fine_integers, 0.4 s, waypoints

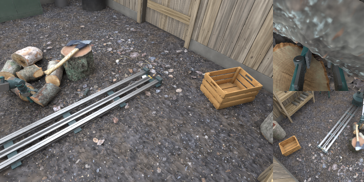R 826 408 25, 16 8 -98, -57 -81 -16, 25. Base. Camera 752 -1063 1263, 49 54 -68, 77 -64 4
82643,40830,2465,-28621,9194,-1891,2543,0,0,0

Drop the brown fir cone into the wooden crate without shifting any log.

81762,37996,16885,-28822,8654,-3084,1468,0,0,0
